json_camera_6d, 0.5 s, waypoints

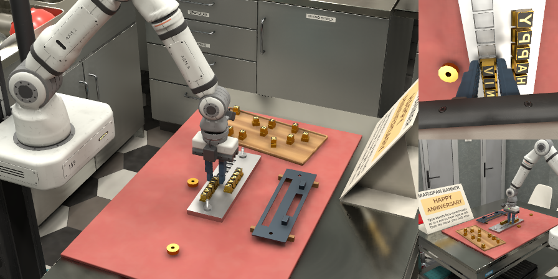R 18 99 1840, 2 85 53, 92 18 -33, 24. Base. Camera 1982, -2 -85 -53
{"arm": {"position": [0.018, 0.099, 1.840], "rotation": [0.379, -0.495, 0.782, 0.925, 0.183, -0.333], "gripper": 0.024}, "base": [0.000, 0.000, 0.000]}

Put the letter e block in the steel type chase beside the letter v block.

{"arm": {"position": [0.017, 0.087, 1.835], "rotation": [0.379, -0.495, 0.782, 0.925, 0.181, -0.334], "gripper": 0.023}, "base": [0.000, 0.000, 0.000]}
